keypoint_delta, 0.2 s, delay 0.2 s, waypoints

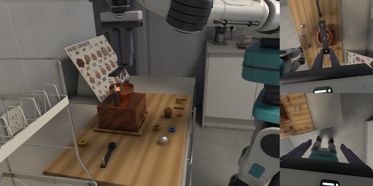R 302 67 1003, 0 100 0, 58 0 81, 128. L -61 186 743, 0 100 0, -96 0 26, 25. Base. Camera 415, -2 38 93, 100 5 0

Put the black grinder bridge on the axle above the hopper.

R500500500 L500524500523500494477500506 B500500500
